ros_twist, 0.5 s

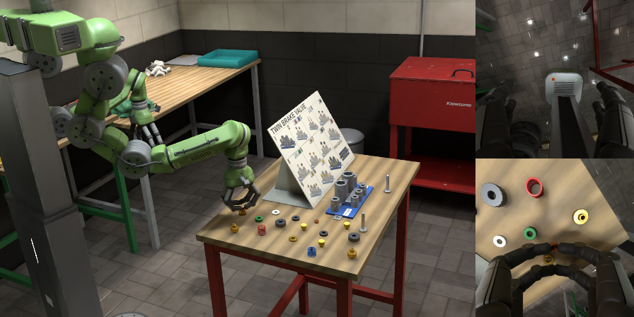R 338 -422 48, 0 1 -100, -90 43 0, 8, tips 19 -12 131, 18 12 131, -18 6 130, -18 -6 130. L 370 117 127, 0 0 -100, 0 -100 0, 126, tips 18 74 147, 18 -74 147, -18 -74 147, -18 74 147. Base. Camera -654 -1503 882, 62 67 -41, 71 -70 -9

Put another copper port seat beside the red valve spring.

right_twist: {linear: {x: -0.055, y: -0.240, z: -0.021}, angular: {x: 0.00, y: -0.01, z: 0.32}}
right_gripper: {position: 0.000}
right_thumb: {thumb_x: 0.000, thumb_y: 0.000, thumb_z: 0.000}
right_index: {index_x: 0.000, index_y: 0.000, index_z: 0.000}
right_middle: {middle_x: 0.000, middle_y: 0.000, middle_z: 0.000}
right_ring: {ring_x: 0.000, ring_y: 0.000, ring_z: 0.000}
left_twist: {linear: {x: 0.001, y: -0.001, z: 0.000}, angular: {x: 0.00, y: 0.00, z: 0.00}}
left_gripper: {position: 0.126}
left_thumb: {thumb_x: 0.000, thumb_y: 0.000, thumb_z: 0.000}
left_index: {index_x: 0.000, index_y: 0.000, index_z: 0.000}
left_middle: {middle_x: 0.000, middle_y: 0.000, middle_z: 0.000}
left_ring: {ring_x: 0.000, ring_y: 0.000, ring_z: 0.000}
cmd_vel: {linear: {x: 0.000, y: 0.000}, angular: {z: 0.000}}
